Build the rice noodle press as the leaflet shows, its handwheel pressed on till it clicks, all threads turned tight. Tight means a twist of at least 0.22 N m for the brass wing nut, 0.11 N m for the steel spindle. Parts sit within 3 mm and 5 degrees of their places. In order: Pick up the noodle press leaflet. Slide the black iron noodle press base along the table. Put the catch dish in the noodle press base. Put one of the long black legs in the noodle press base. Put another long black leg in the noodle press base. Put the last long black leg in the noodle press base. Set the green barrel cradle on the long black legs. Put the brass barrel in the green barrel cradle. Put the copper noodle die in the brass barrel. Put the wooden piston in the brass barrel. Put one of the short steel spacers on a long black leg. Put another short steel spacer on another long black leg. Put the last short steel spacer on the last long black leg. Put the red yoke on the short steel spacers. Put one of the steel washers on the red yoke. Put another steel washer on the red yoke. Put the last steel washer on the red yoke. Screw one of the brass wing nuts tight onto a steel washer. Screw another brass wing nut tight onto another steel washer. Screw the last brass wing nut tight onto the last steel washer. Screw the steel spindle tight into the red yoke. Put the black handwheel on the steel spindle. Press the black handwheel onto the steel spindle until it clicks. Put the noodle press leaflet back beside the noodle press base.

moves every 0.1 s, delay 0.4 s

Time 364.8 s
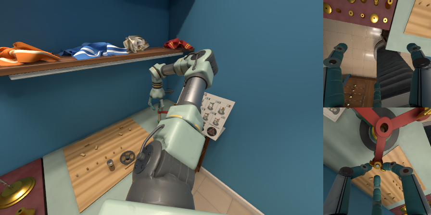C532 R493601408500600500449500414030t500478647i521511647m480511647e537522356 L393577245500600500511500599142t500582647i571459647m429459647e403525175 E416532

R506499502500568500500
R507498501500568500500
R507499500501567500500i498501499e500500500
R506499499501559500500t500500499i498501499
R505499498500548500500
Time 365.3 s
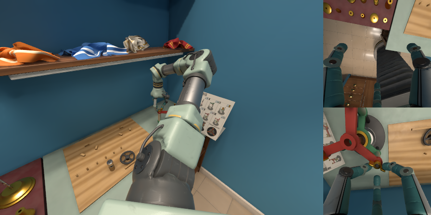C532 R494601411500600500400500497029t500477647i520511647m480511647e536522357 L393577245500600500511500599142t500582647i571459647m429459647e403525175 E416532

R503498498500530500500
Rt500501500
R501498499i499501500
hold
hold
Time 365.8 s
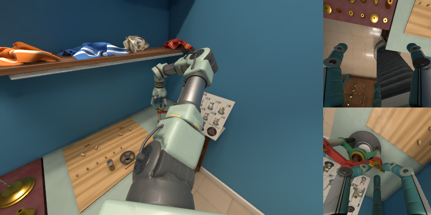C532 R496601411500600500432500573029t500477646i519511646m480511647e536521356 L393577245500600500511500599142t500582647i571459647m429459647e403525175 E416532

R500492499500485501500
R498486499500469501500t500501500
R496482499500450500500t500501500
R495484498500439500500i501500500
R495489497500432500500e497501502
R495494497500429500500i501499500e499505503
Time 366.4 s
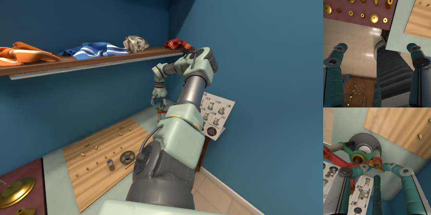C532 R497601411501600500438500578029t500477646i519511646m480511647e536520356 L393577245500600500511500599142t500582647i571459647m429459647e403525175 E416532

R495497495500428500500
R496498494500428500500
R497498493500429500500
R499498493500429500500
R500499492500429500500
